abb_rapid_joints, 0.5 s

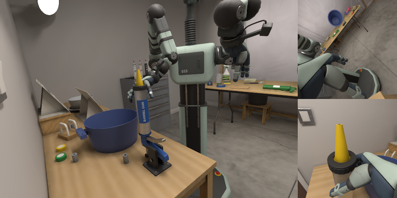R joints 144 -8 31 137 64 21 129, 488 -196 295, 74 18 -65, 23 -97 0, 78, tips 12 -6 105, 17 84 105, 3 85 106, -10 86 102. L joints 130 -5 5 58 -39 -111 -161, 503 161 359, -1 -1 -100, 87 -49 -1, 81, tips 13 11 103, 20 -89 104, 5 -89 105, -8 -34 56. Torso joints 762. Base. Camera 1052 17 433, -92 -29 -24, -28 96 -10
T_ROB_R: MoveAbsJ [144.4,-8.2,31.0,136.7,64.0,20.8,128.7], vmax, fine, tool0;
T_ROB_R: g_MoveTo 78.1;
T_ROB_R: Set_thumb [12.2,-6.2,104.5];
T_ROB_R: Set_index [17.5,84.4,105.4];
T_ROB_R: Set_middle [3.3,84.7,105.6];
T_ROB_R: Set_ring [-10.2,85.7,102.1];
T_ROB_L: MoveAbsJ [129.8,-5.4,4.6,58.4,-38.7,-110.6,-161.4], vmax, fine, tool0;
T_ROB_L: g_MoveTo 80.6;
T_ROB_L: Set_thumb [12.6,10.6,103.2];
T_ROB_L: Set_index [19.7,-89.0,104.3];
T_ROB_L: Set_middle [5.5,-89.5,105.3];
T_ROB_L: Set_ring [-8.4,-33.5,55.9];
Set_torso [761.6];
Set_base [0.0,0.0,0.0];

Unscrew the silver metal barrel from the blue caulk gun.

T_ROB_R: MoveAbsJ [141.7,-16.0,34.5,123.7,69.5,-4.9,137.1], vmax, fine, tool0;
T_ROB_R: g_MoveTo 78.4;
T_ROB_R: Set_thumb [12.1,-6.4,104.4];
T_ROB_R: Set_middle [3.3,84.6,105.5];
T_ROB_R: Set_ring [-10.2,85.9,102.0];
T_ROB_L: MoveAbsJ [129.9,-5.4,4.6,58.6,-38.7,-110.6,-161.4], vmax, fine, tool0;
T_ROB_L: Set_thumb [12.6,10.3,103.3];
T_ROB_L: Set_middle [5.6,-89.5,105.3];
T_ROB_L: Set_ring [-8.3,-33.4,56.4];
Set_base [-0.1,-0.1,0.0];
